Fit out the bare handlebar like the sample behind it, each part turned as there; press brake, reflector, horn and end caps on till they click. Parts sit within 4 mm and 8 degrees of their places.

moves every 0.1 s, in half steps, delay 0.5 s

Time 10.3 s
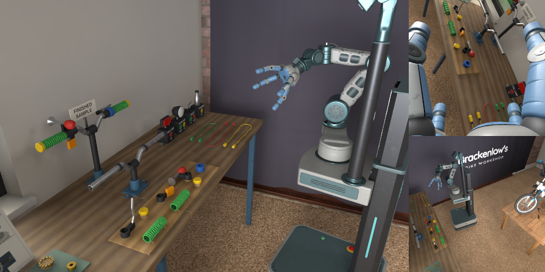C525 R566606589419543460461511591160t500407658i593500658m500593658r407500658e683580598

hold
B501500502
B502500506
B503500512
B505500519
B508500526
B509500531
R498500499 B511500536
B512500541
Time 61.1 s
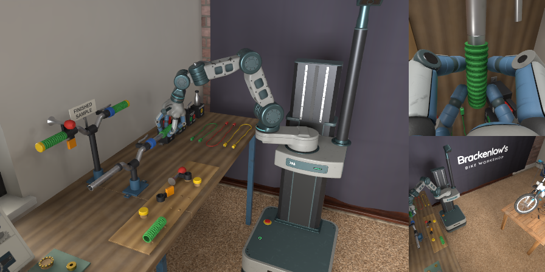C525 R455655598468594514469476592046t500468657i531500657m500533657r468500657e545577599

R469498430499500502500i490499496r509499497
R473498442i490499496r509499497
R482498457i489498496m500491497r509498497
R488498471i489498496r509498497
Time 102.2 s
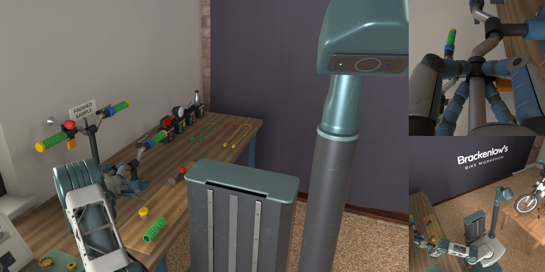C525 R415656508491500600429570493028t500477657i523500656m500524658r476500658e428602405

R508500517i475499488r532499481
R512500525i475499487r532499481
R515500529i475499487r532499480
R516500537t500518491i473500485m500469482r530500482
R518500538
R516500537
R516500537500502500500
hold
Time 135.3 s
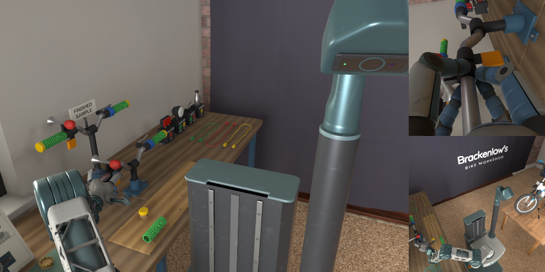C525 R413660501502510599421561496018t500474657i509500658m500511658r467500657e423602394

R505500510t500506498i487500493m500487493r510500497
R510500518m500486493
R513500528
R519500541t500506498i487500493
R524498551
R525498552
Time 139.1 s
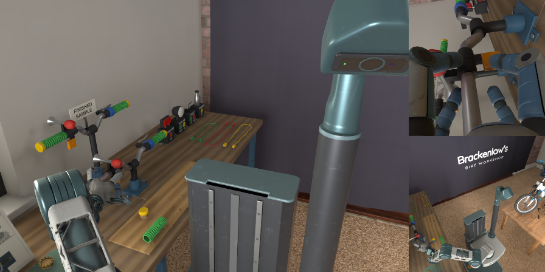C525 R413660501502510599421561495058t500461658i537500658m500538658r460500657e423602394

R477500451
R468500431
R462498413
R464498405499500502500t500496500i505500500m500505500r495500500
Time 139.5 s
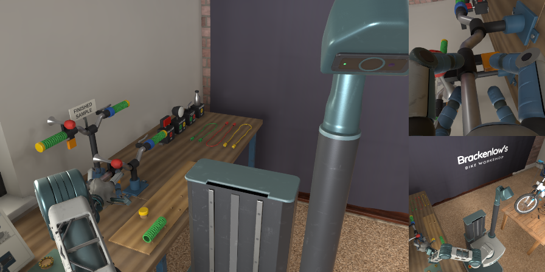C525 R412660499502510599421561495057t500462658i538500658m500538658r462500657e423602393

R485498421491502513500
R507496445482504527500
R527496470473504537500
R531494485470506542500t500499500
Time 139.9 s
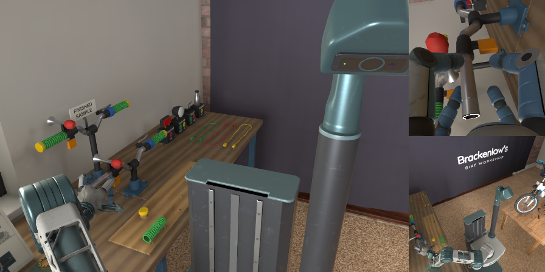C525 R406660486502510599421561495056t500462658i538500658m500537657r463500657e418601383

R538494494469508544500
R541494496466510545500
R545494496464512544500
R545492496465514542500
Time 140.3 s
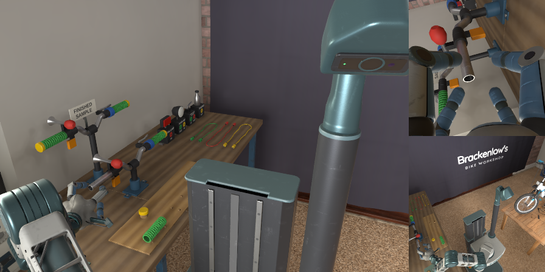C525 R406659473500522598412546490065t500458658i542500658m500542658r458500657e421592372

R546494499467518540500
R546494499465520539500
R546494499464520536500
R546492499465522535500
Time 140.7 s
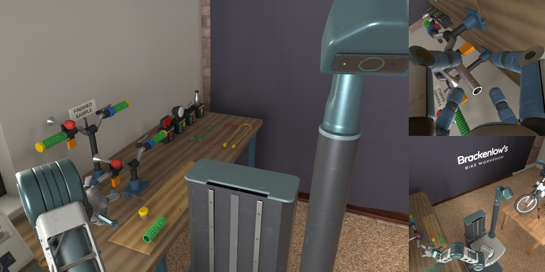C525 R415659472497544590401512491066t500457658i543500658m500542658r458500657e436580368

R544492498464526534500
R543494500462528532500
R545494501463530531500
R547496502464532526500
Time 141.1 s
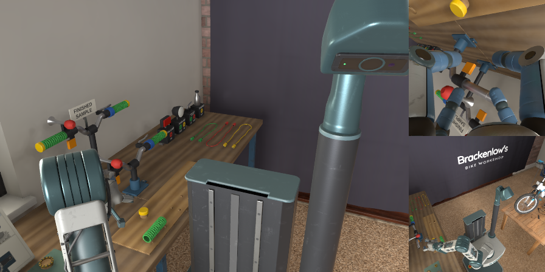C525 R424658471493564577402482506066t500457658i543500658m500542658r458500657e447575365

R548496500463532524500
R545498501463534524500
R542500501462536521500
R539504502462536518500
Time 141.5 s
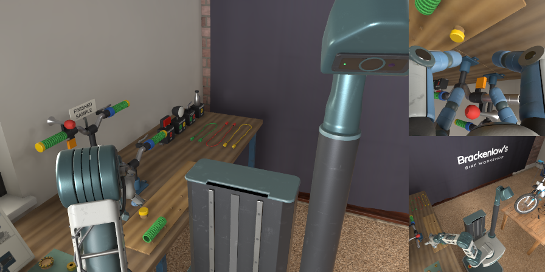C525 R435657470489582557415463537066t500457658i543500658m500542658r458500657e453573367

R535508501463538516500
R532512502462538514500
R529516503462538511500
R529524503464534508500
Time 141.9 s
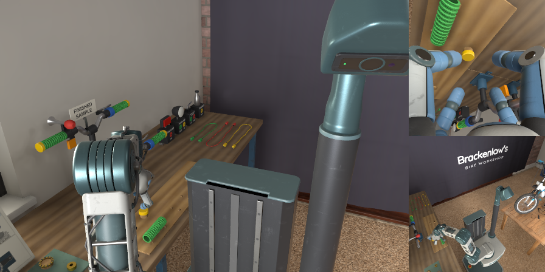C525 R443657469487591538432464564066t500457658i543500658m500542658r458500657e457574376

R532546499478522505500
R533568498
R521570497
R508556498
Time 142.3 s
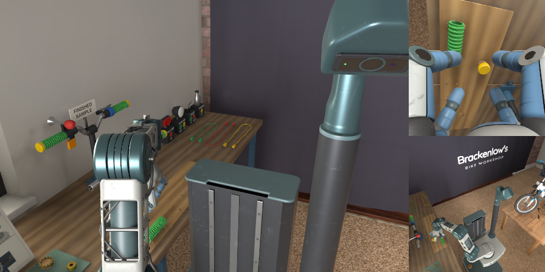C525 R451660469485598513460482590066t500457658i543500658m500542658r458500657e462577389

R501532498
hold
hold
hold
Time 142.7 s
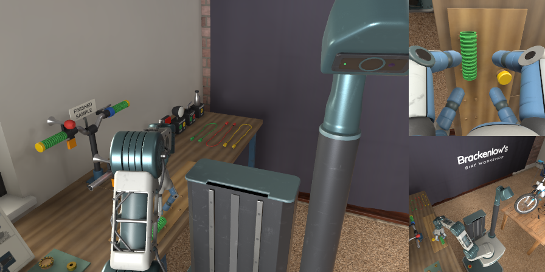C525 R456671468484599507466488593066t500457658i543500658m500542658r458500657e466581397

R499522502
R499542502
R499542502
R500530500
R500524500
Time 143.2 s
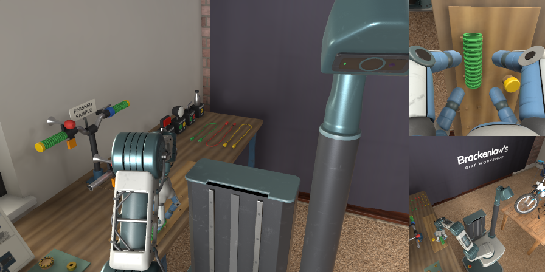C525 R457675468484599507466488593066t500457658i543500658m500542658r458500657e465581398

R500522500
R500514500
hold
hold
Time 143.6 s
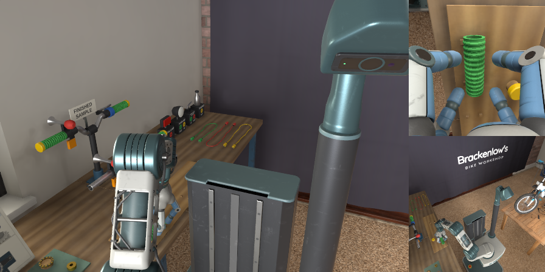C525 R456683468484599507466488593066t500457658i543500658m500542658r458500657e465584401

Rt500505500i494500500m500495500r504500500
hold
Rt500505500i494500500m500495500r504500500
Rt500505500i494500500m500495500r504500500
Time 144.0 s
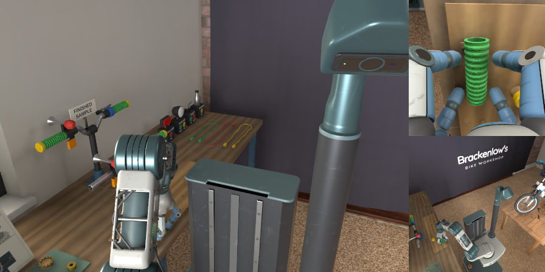C525 R456687468485599507466488593066t500457657i543500658m500542658r458500657e465585402

Rt500505500i494500500m500495500r504500500
Rt500505500i494500500m500495500r504500500
Rt500499500i500500499m500495500r504500501
Rt500501500i497500499m500499500r501500500
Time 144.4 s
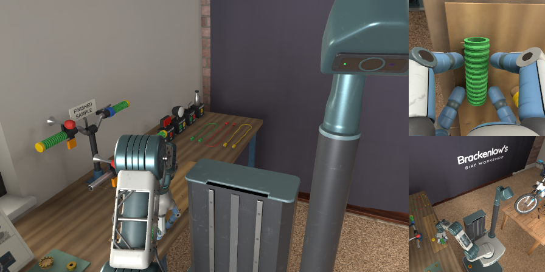C525 R456687468485599507466488593056t500463657i537500658m500537657r462500657e465585402

Rt500505498i492500497m500495498r505500498
Ri492500498
Rr505500498
R498500499i495500499r505500498
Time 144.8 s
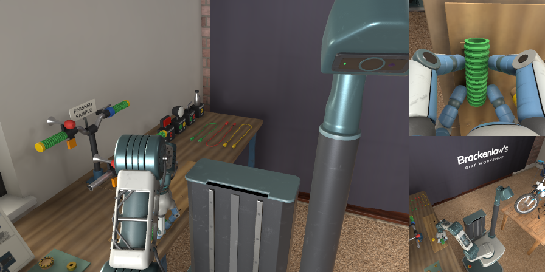C525 R456687468485599507466488593049t500465658i534500658m500534658r464500658e465585402

hold
hold
hold
R500486500
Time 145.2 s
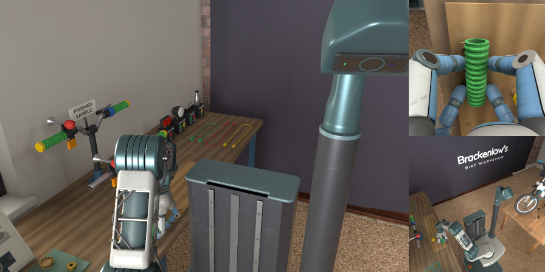C525 R457687468485599507466488593046t500467657i532500657m500532657r465500657e465585402

R498470499
R497456501
R493452500500496500500
R485460497503478499500
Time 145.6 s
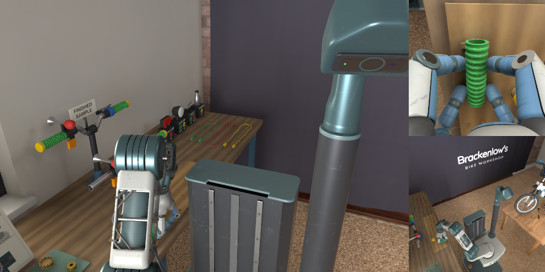C525 R457687468485599507466488593045t500467657i531500657m500531657r465500657e465585402

R474472495507458500500
R467480495510448499500
R466484494511446498500
R464486493511448498500
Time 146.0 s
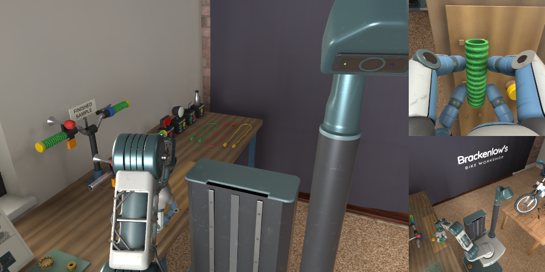C525 R455679468485599507465488593045t500467657i531500657m500531657r466500656e465582399

R464484493510448499500
R463484495510448499500
R463484495511448498500
R464486493511448498500
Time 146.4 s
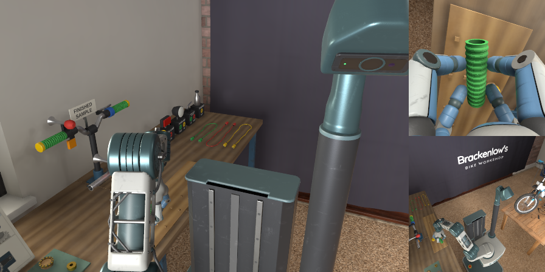C525 R449674467483598508435482574045t500467657i531500657m500531657r466500656e463581396

R464484493513448499500
R466484494513448499500i496499498r504499499
R464484493513448499500i496499498r504499499
R463484495513448499500i496499498r504499499
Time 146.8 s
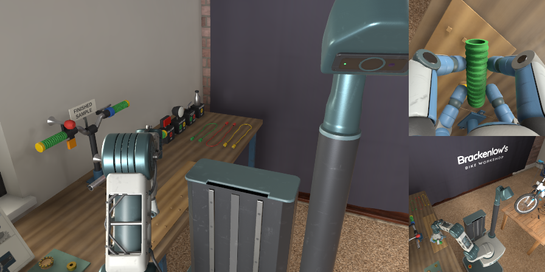C525 R441670466481598509411479541045t500467657i531500657m500531657r466500656e460580394

R463484495514450497500i496499498m499498499r504499499
R463486495514450497500i496499499r504499499
R464486493514448497500i496499499r503499499
R466484494514448497500i496499499m499498500r503499499
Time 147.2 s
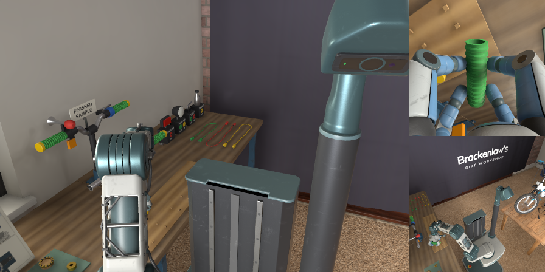C525 R432667464478597510402478497045t500467657i531500657m500531657r466500656e458579392

R464484493514450497500i496499499m499498500r503499499
R463484495514450497500i496499499m499498500r503499499
R463484495515448495500i496499499r503499499
R464484493515448495500i496498499r503498499
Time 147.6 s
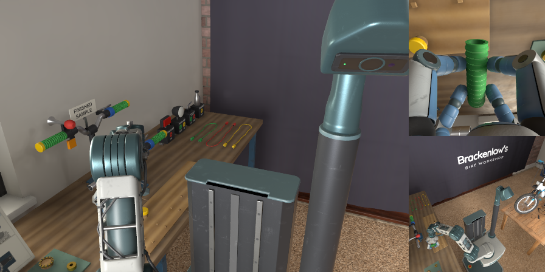C525 R425664463476597511409482463045t500468657i531500657m500531656r467500656e456579390

R464484493516450498500i496498499r503498499
R464486496516450498500i496498499r503498499
R465486499517450497500i496498499r503498499
R466488501517450497500i496498499r503498499
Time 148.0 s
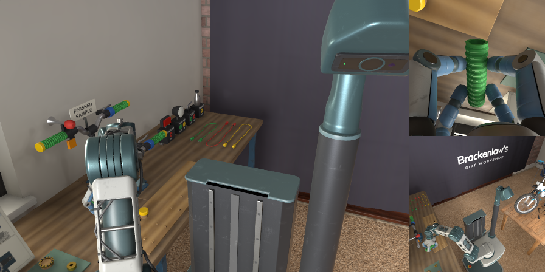C525 R417660462475596512430490429045t500468657i531500657m500532657r467500656e454579389

R466490504517450497500i496498499r503498499
R470492509515450495500i496498499r503498499
R468492512518450495500i496498499r503498499
R469494518518450495500i496498499r503498499
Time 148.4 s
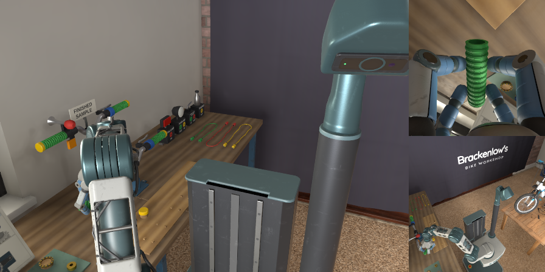C525 R408657461472595513466503406045t500468657i531500657m500532657r467500656e452579388

R471496519517452497500i496498499r503498499
R477498521514458497500i496498499r503498499
R482500517511468498500i496498499r503498499
R490500508507482500500i496498499r503498499
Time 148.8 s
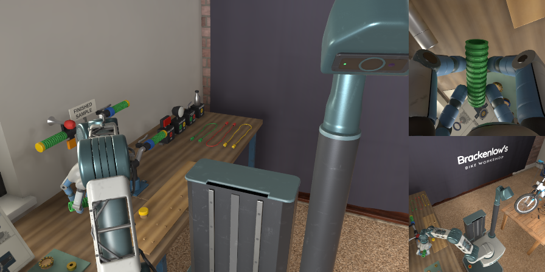C525 R402655463471595514499514401045t500468657i531500657m500532657r467500656e449580391

Ri496498499r503498499
R502498501i496498499r503498499
Ri496498499r503498499
Ri496498498r503498499
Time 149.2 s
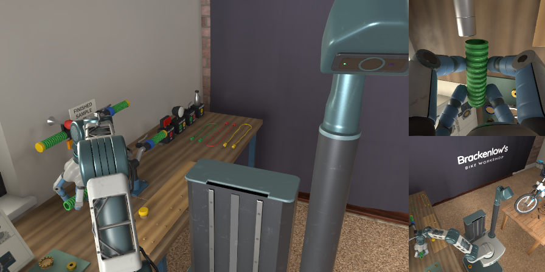C525 R397655467469594514530523408045t500468657i531500657m500532657r467500656e448583395

R503500507501502498500i496498498r503498499
R506500513i496498499r503498499
R506500513i496498499r503498499
R507500512i496498499r503498499
R506498513t500503499i496498499r504498499
